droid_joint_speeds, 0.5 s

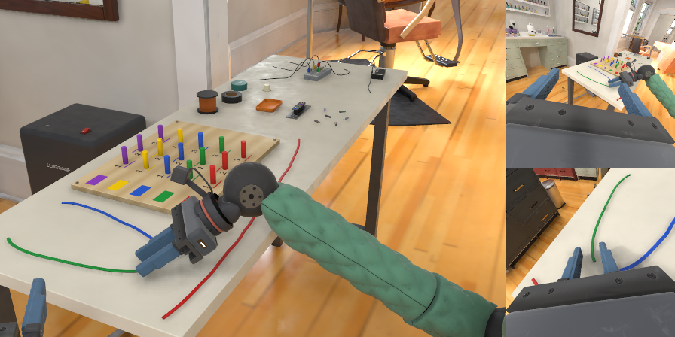R joints 12 31 -2 118 54 -68 163, 766 -297 821, 68 51 -54, 60 -80 0, 32. L joints 57 56 -64 133 21 -24 -131, 684 57 1031, 62 -78 -7, -78 -61 -8, 110. Torso joints 583. Camera 266 317 1367, 40 -80 -44, -90 -44 -1

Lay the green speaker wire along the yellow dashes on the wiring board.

[-0.02, -0.01, 0.00, -0.01, -0.01, 0.02, -0.02, 0.71, 0.00, 0.00, 0.00, 0.00, 0.00, 0.00, 0.00, 0.00, 0.000]
